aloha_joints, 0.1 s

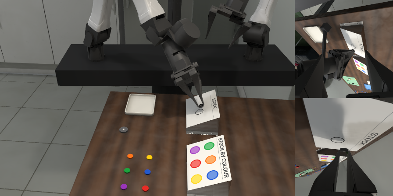R joints 51 20 126 -18 109 49, 374 55 63, 72 38 -59, -9 88 46, 14. L joints 41 -30 127 52 86 28, 212 125 191, 34 -39 -85, 29 91 -30, 75. Camera 1092 -85 539, -84 -2 -54, -2 100 -1
[0.710, -0.524, 2.215, 0.909, 1.495, 0.491, 1.00, 0.897, 0.354, 2.196, -0.309, 1.900, 0.858, 0.18]

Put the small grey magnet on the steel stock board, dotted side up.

[0.710, -0.524, 2.215, 0.909, 1.495, 0.491, 1.00, 0.899, 0.357, 2.196, -0.315, 1.906, 0.858, 0.18]
